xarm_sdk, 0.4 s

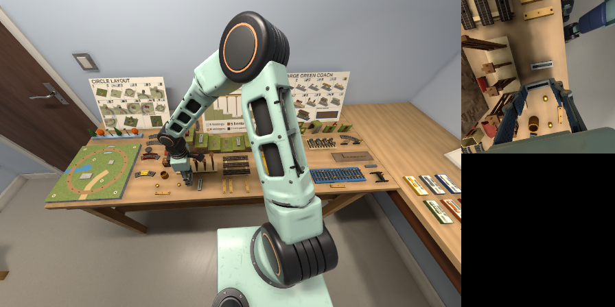R 361 304 62, 0 0 -100, -100 -7 0, 57. Base. Camera -5 131 699, 61 -4 -79, -6 -100 0
arm.set_servo_cartesian([361.3, 303.9, 61.9, 180.0, 0.3, -86.1])
arm.set_gripper_position(354)
base.move(0.0, 0.0, 0.0)

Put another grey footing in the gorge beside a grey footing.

arm.set_servo_cartesian([377.7, 291.5, 148.9, 179.6, -0.1, -86.5])
arm.set_gripper_position(328)
base.move(0.0, -0.1, 0.0)
